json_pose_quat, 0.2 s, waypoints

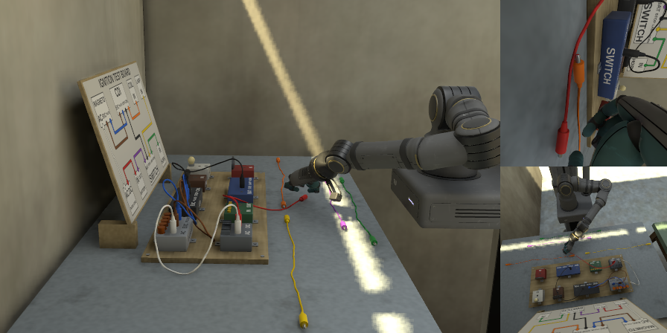R 405 -80 26, -18 -74 -65, 97 -23 0, 11, tips 14 22 90, 14 57 92, 5 36 63. Base. Camera 536 1353 470, 1 -97 -26, -100 -1 1
{"arm": {"position": [0.405, -0.080, 0.026], "rotation": [0.259, 0.712, 0.563, -0.329], "gripper": 0.011, "thumb": [0.014, 0.022, 0.090], "index": [0.014, 0.057, 0.092], "middle": [0.005, 0.036, 0.063]}, "base": [0.000, 0.000, 0.000]}

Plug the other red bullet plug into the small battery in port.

{"arm": {"position": [0.404, -0.080, 0.022], "rotation": [0.228, 0.764, 0.484, -0.359], "index": [0.015, 0.057, 0.091], "middle": [0.005, 0.036, 0.062]}}
